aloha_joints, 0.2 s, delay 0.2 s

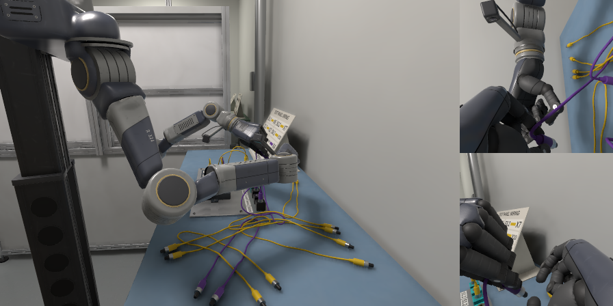R joints 55 41 -71 71 119 -49 -40, 565 -111 150, 2 84 -54, 85 27 45, 9, tips 17 29 106, 18 64 107, 6 43 73, -10 40 65, -21 39 59. L joints -19 25 -10 93 26 -59 -66, 542 -90 172, 66 -13 -74, -7 97 -23, 2, tips 16 -34 124, 16 -56 125, 7 -45 63, -10 -43 56, -22 -42 51. Torso joints 670. Base. Camera 128 -837 405, 35 90 -26, 93 -36 -1
[-0.327, 0.442, -0.167, 1.629, 0.460, -1.025, -1.159, 0.02, 0.016, -0.034, 0.124, 0.016, -0.056, 0.125, 0.007, -0.045, 0.063, -0.010, -0.043, 0.056, -0.022, -0.042, 0.051, 0.965, 0.714, -1.246, 1.243, 2.072, -0.855, -0.694, 0.10, 0.017, 0.029, 0.106, 0.018, 0.064, 0.107, 0.006, 0.043, 0.073, -0.010, 0.040, 0.065, -0.021, 0.039, 0.059, 0.670, 0.000, 0.000, 0.000]

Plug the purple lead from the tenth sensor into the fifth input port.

[-0.396, 0.419, -0.160, 1.734, 0.244, -1.148, -0.861, 0.00, 0.020, -0.059, 0.114, 0.021, -0.032, 0.114, 0.007, -0.045, 0.063, -0.010, -0.043, 0.056, -0.022, -0.042, 0.050, 1.206, 0.911, -1.414, 1.487, 1.832, -0.849, -0.429, 0.10, 0.017, 0.030, 0.106, 0.017, 0.064, 0.108, 0.006, 0.043, 0.074, -0.010, 0.040, 0.066, -0.021, 0.039, 0.059, 0.669, 0.000, 0.000, 0.000]
